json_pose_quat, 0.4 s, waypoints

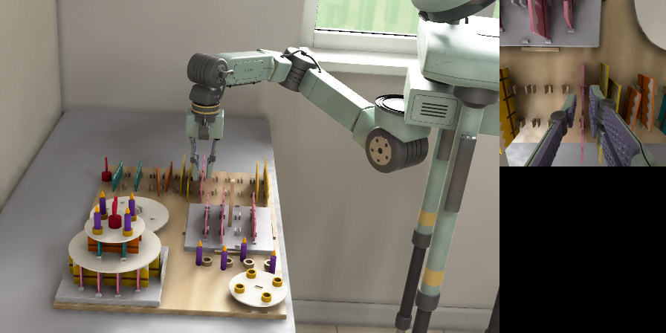R 666 99 873, 0 0 -100, 98 21 0, 18. Camera 336 1499 1570, 14 -89 -43, -98 -19 7
{"arm": {"position": [0.666, 0.099, 0.873], "rotation": [0.002, 0.628, 0.778, -0.001], "gripper": 0.018}}

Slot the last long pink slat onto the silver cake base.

{"arm": {"position": [0.667, 0.099, 0.867], "rotation": [0.002, 0.628, 0.778, 0.000]}}
